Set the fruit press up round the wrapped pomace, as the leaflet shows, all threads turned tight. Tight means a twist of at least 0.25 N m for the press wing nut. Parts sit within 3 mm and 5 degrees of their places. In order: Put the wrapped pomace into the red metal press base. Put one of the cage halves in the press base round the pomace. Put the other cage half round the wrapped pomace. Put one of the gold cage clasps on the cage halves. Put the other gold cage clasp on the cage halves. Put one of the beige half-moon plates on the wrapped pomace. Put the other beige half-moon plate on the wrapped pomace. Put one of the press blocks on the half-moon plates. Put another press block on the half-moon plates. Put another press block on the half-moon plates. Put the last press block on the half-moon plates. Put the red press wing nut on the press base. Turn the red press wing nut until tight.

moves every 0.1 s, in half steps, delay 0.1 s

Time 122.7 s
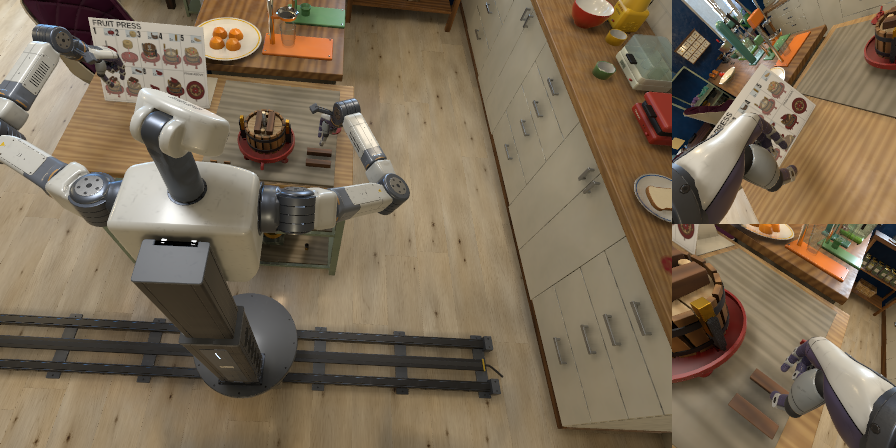C558 R504768506475595481490517598020t515522624i515571625m507543574r490540566l478539559e553728416 L332722516500600500449500414016t515475624i515431626m506456574r490460566l479461559e300691419

R512528496499516498500
hold
R500504500502502499500
R500500500
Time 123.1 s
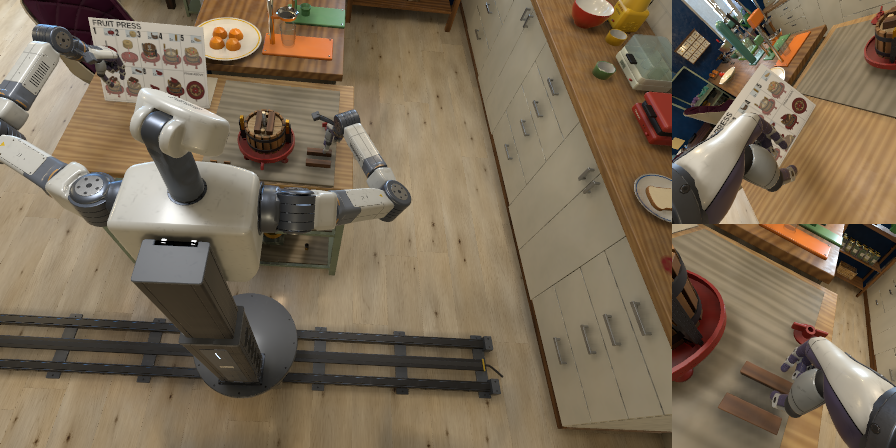C558 R507775505473595484504517598020t515522624i515571625m507543574r490540566l478539559e554729412 L332722516500600500449500414016t515475624i515431626m506456574r490460566l479461559e300691419

R502500499500500500500
hold
R500500500
hold
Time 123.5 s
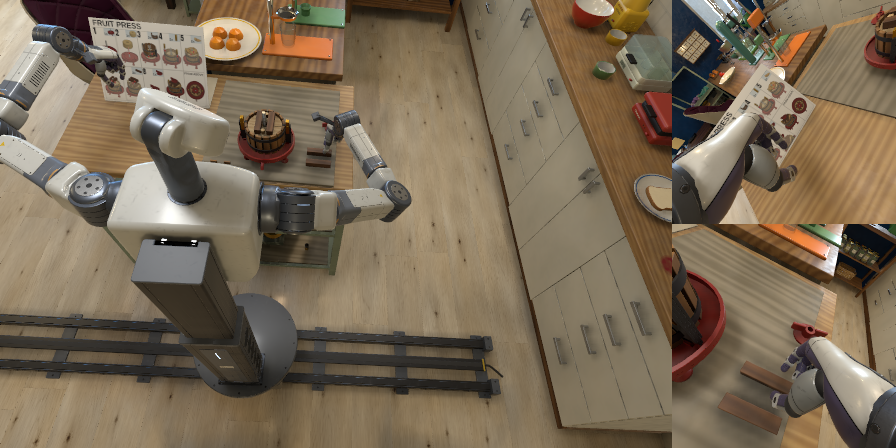C558 R507775505474595485504517598020t515522624i515571625m507543574r490540566l478539559e554729412 L332722516500600500449500414016t515475624i515431626m506456574r490460566l479461559e300691419

R500502500
R500506500
R500516500
R499522498
R499526498
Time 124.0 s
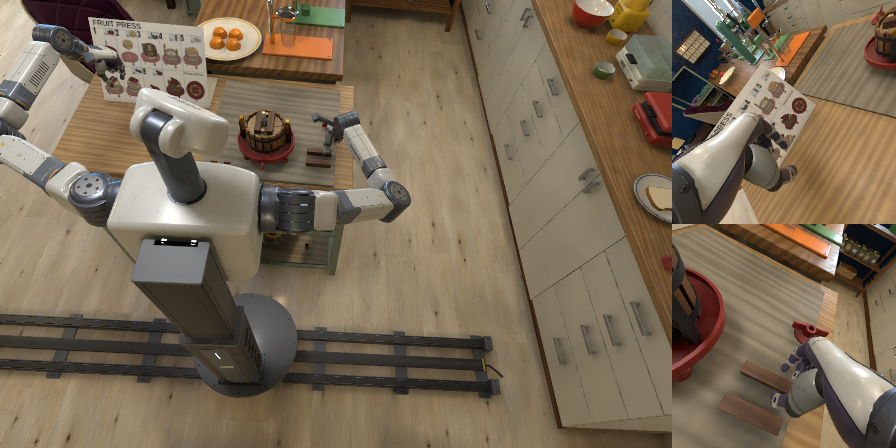C558 R507778505473595484504517598020t515522624i515571625m507543574r490540566l478539559e553730412 L332722516500600500449500414016t515475624i515431626m506456574r490460566l479461559e300691419

R500524500t500504500i500496500
R500518500
R500512500t500504500
Rt500504500i500496500
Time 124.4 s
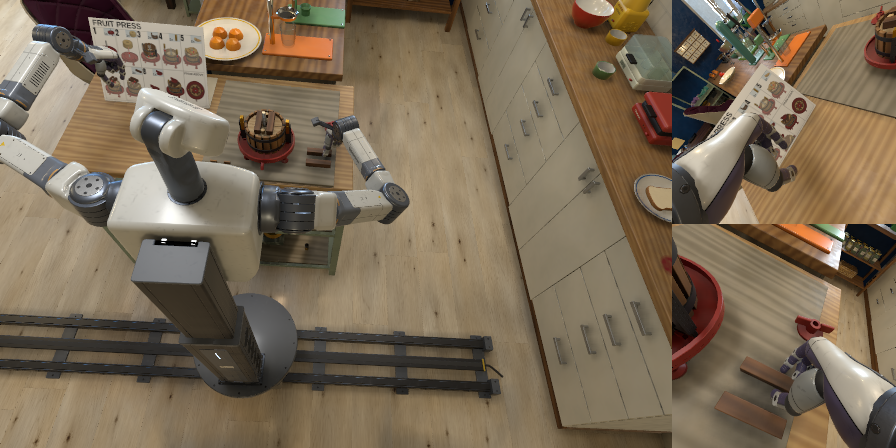C558 R507781505474595485504517598015t515526624i515568625m507543574r490540566l478539559e553732412 L332722516500600500449500414016t515475624i515431626m506456574r490460566l479461559e300691419

hold
Rt500503500i500496500
Rt500503500i500496500
Rt500503500i500496500
Rt500501500i500499500
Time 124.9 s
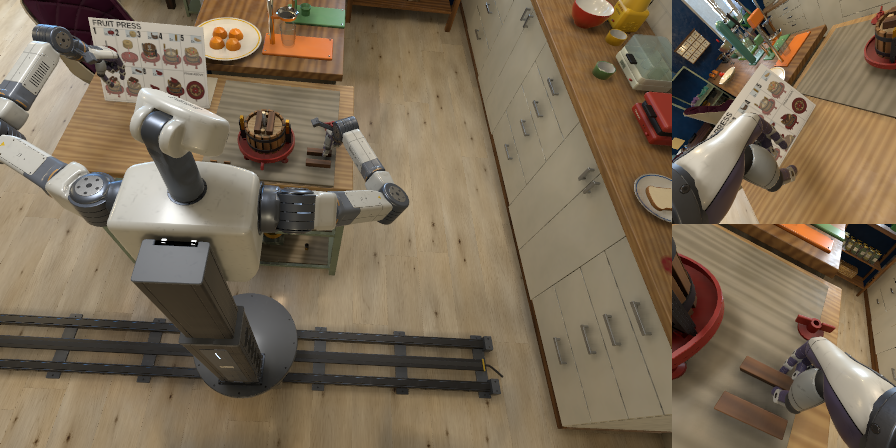C558 R507782505474595485504517598010t515529624i515564626m507543574r490540566l478539559e553732412 L332722516500600500449500414016t515475624i515431626m506456574r490460566l479461559e300691419

Rt500505498i501495498m500500498r500500499l501501499
Rt501509497i502490497m500500497r500500497l501501497
Rt501510497i502489497
Ri501490497m500500497r500500497
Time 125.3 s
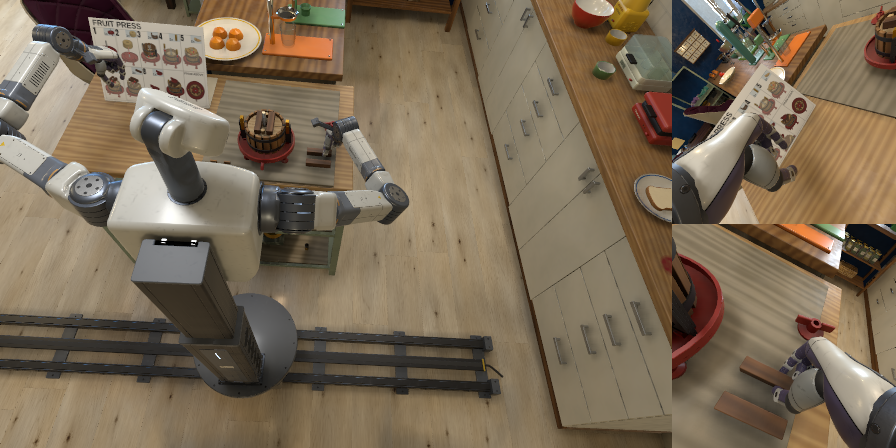C558 R507782505474595485504517598008t515530624i516563625m507543572r490540564l479540557e553732412 L332722516500600500449500414016t515475624i515431626m506456574r490460566l479461559e300691419

Rm500500497r500500497l500500498
Rt501510498m500500497l500500498
Rm500500497r500500497l500500498
Rm500500497r500500497l500501498
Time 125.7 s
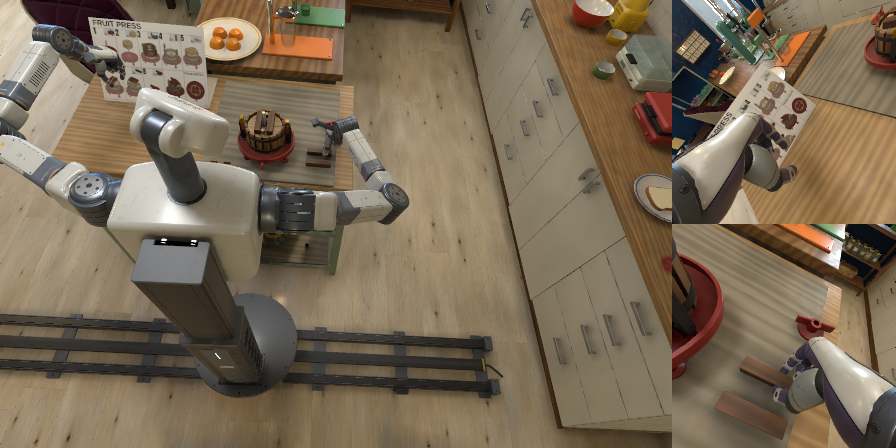C558 R507782505474595485504517598008t515530624i515563625m507543569r491540560l479540554e553732412 L332722516500600500449500414016t515475624i515431626m506456574r490460566l479461559e300691419

hold
R500496500m500500497r499501498l500501498
R500488500
R500470503
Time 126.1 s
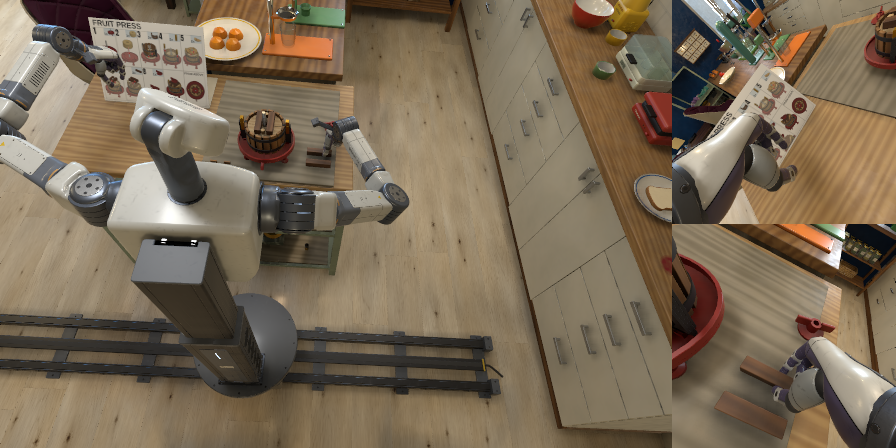C558 R507781505474595485504517598008t515530624i515563625m507544565r490541558l478541552e553731412 L332722516500600500449500414016t515475624i515431626m506456574r490460566l479461559e300691419

R497452507m500501498r500501499l500501499
R492426513
R484406519
R470392526r500501499
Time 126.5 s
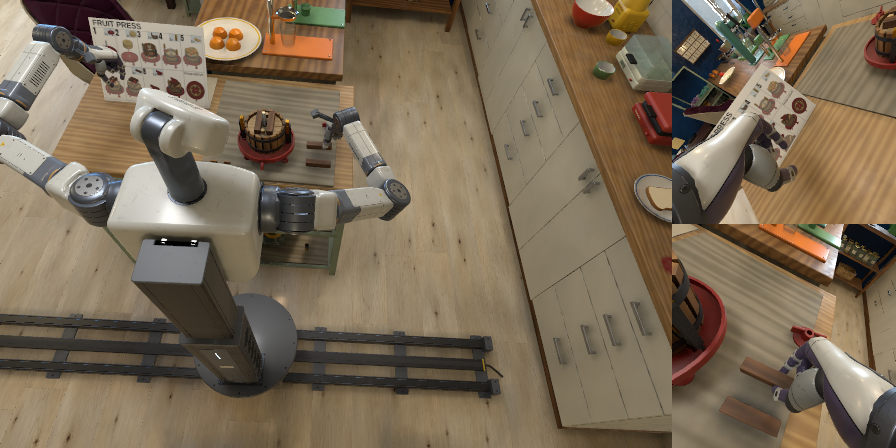C558 R505768507474595485504517598008t515531624i515563625m507545563r490542557l478542551e553728415 L332722516500600500449500414016t515475624i515431626m506456574r490460566l479461559e300691419

R457390530
R443394533
R431404531e463468570
R416416527e455472571
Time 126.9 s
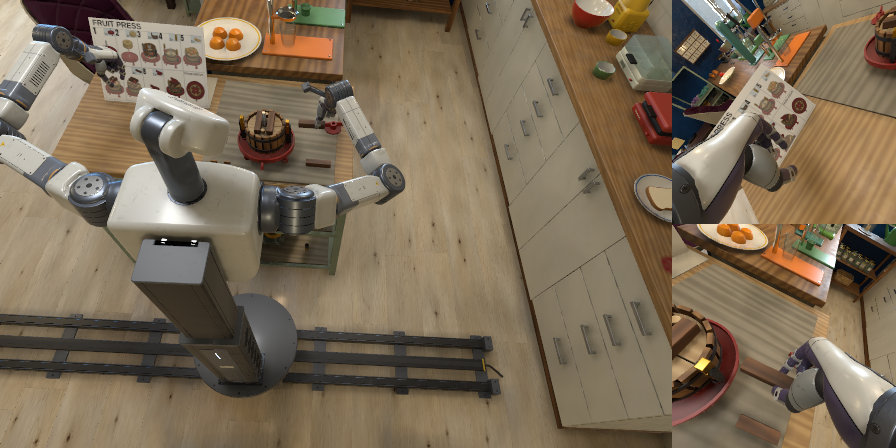C558 R497749512474595485504517598008t515531624i515563625m507545563r490542556l478542551e549724424 L332722516500600500449500414016t515475624i515431626m506456574r490460566l479461559e300691419

R404424523
R392444517
R388460511
R390482499
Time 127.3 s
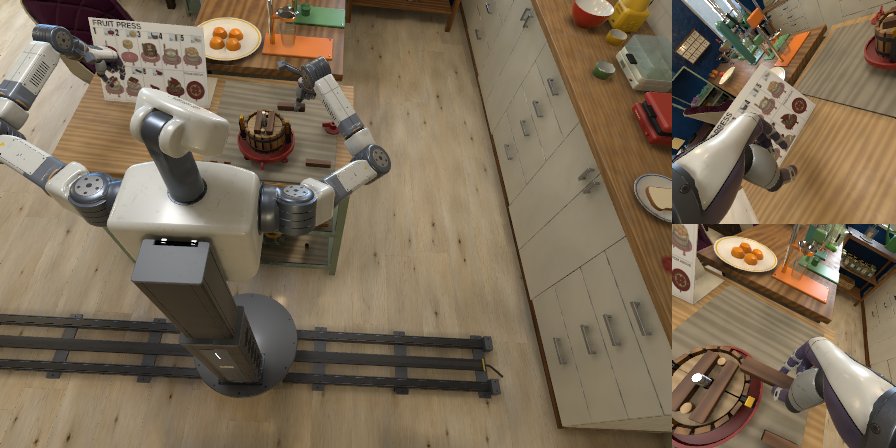C558 R477735516474595485504517598008t515531624i515563625m507545563r490542556l478542551e538720438 L332722516500600500449500414016t515475624i515431626m506456574r490460566l479461559e300691419

R398498491
R425514484
R450520481
R476518483
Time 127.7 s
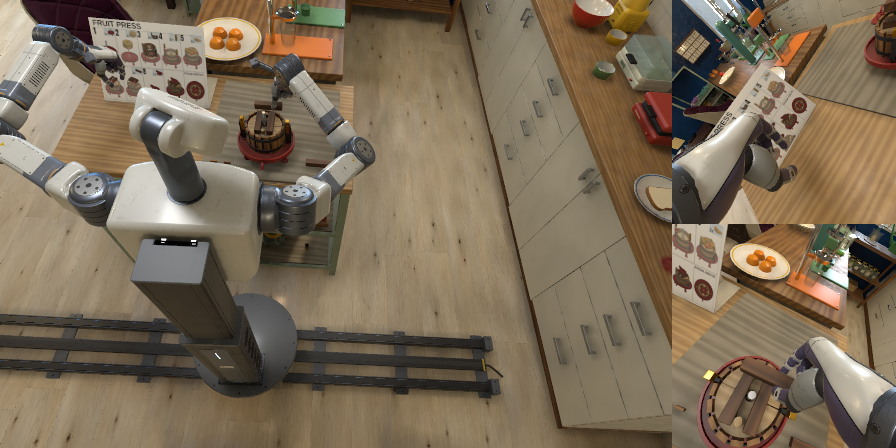C558 R458736513474595485504517598008t516531624i515563625m507545563r490542556l478542551e527721445 L332722516500600500449500414016t515475624i515431626m506456574r490460566l479461559e300691419

R490512490
R499506496
hold
hold
